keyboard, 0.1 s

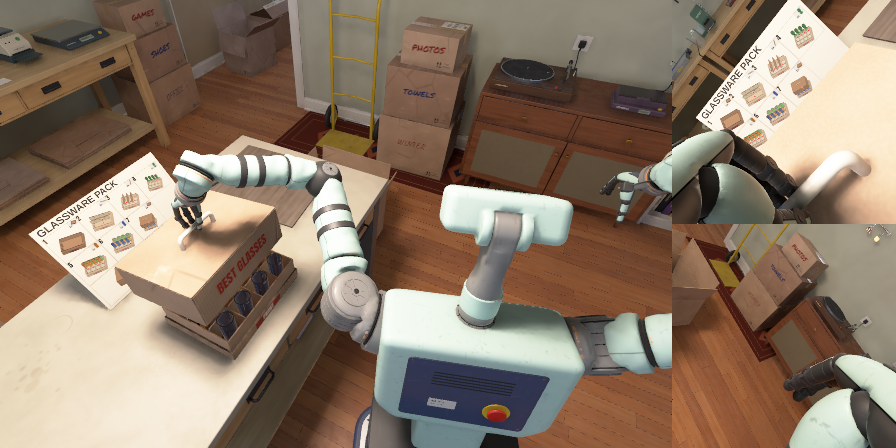R 646 614 662, 0 100 0, 16 0 99, 81, tips 13 -10 103, 18 89 104, 3 90 105. L -354 661 651, 10 99 -11, 90 -14 -41, 5, tips 13 -29 105, 18 -46 106, 3 -48 105. Base. Camera 1768, -1 71 70, 100 1 0

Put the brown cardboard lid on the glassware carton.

L> d5 f4 w8 x5
